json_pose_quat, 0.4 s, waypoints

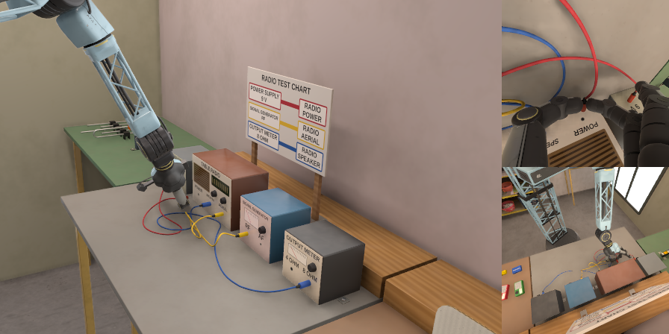R 893 -42 40, 54 12 -83, 44 80 40, 4, tips 0 -16 158, 30 96 176, 0 11 161, -30 94 177. Camera -293 -934 680, 83 44 -34, 48 -88 3
{"arm": {"position": [0.893, -0.042, 0.040], "rotation": [0.254, 0.282, 0.914, 0.142], "gripper": 0.004, "thumb": [0.000, -0.016, 0.158], "index": [0.030, 0.096, 0.176], "middle": [0.000, 0.011, 0.161], "ring": [-0.030, 0.094, 0.177]}}

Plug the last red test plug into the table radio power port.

{"arm": {"rotation": [0.257, 0.279, 0.914, 0.144], "gripper": 0.001, "thumb": [0.000, -0.009, 0.154], "index": [0.030, 0.108, 0.169], "middle": [0.000, 0.001, 0.156], "ring": [-0.030, 0.108, 0.169]}}
